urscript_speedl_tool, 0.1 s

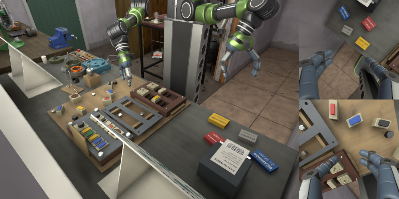R -125 457 800, 1 100 1, -39 0 92, 50, tips 0 -34 145, 12 33 146, -12 33 146. L 336 342 630, 12 95 -29, -96 19 20, 80, tips 0 49 146, 12 -48 147, -12 -48 147. Base. Camera 558, -2 59 81, 100 3 0

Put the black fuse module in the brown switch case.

speedl(in_tool([0.146, 0.172, 0.001, 0.03, 0.06, 0.51]), a=5) # right
rq_move(154) # right
set_thumb([0.000, 0.000, 0.000]) # right
set_index([0.000, 0.000, 0.000]) # right
set_middle([0.000, 0.000, 0.000]) # right
speedl(in_tool([0.000, 0.000, 0.000, 0.00, 0.00, 0.00]), a=5) # left
rq_move(94) # left
set_thumb([0.000, 0.000, 0.000]) # left
set_index([0.000, 0.000, 0.000]) # left
set_middle([0.000, 0.000, 0.000]) # left
set_base([0.000, 0.000, 0.00])
